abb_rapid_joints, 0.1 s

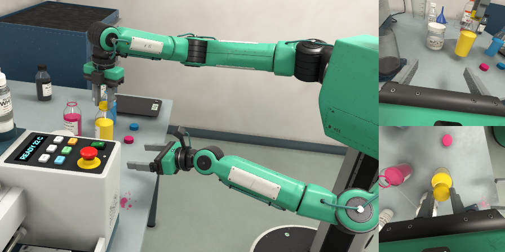R joints 72 63 -56 70 -104 104 154, 623 -605 185, -1 0 -100, -49 87 0, 32. L joints 52 -18 -71 58 -154 19 19, 615 -414 93, 45 -86 -26, -89 -46 1, 97. Torso joints 543. Camera 1129 266 650, -64 -62 -46, -73 67 11
T_ROB_R: MoveAbsJ [71.9,63.2,-55.8,70.2,-104.5,104.1,153.5], vmax, fine, tool0;
T_ROB_R: g_MoveTo 32.4;
T_ROB_L: MoveAbsJ [52.3,-18.4,-70.9,57.9,-154.2,19.3,18.5], vmax, fine, tool0;
T_ROB_L: g_MoveTo 96.5;
Set_torso [542.9];

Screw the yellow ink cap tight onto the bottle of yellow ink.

T_ROB_R: MoveAbsJ [70.6,63.5,-55.7,68.3,-104.8,102.5,156.5], vmax, fine, tool0;
T_ROB_R: g_MoveTo 22.6;
T_ROB_L: g_MoveTo 97.1;
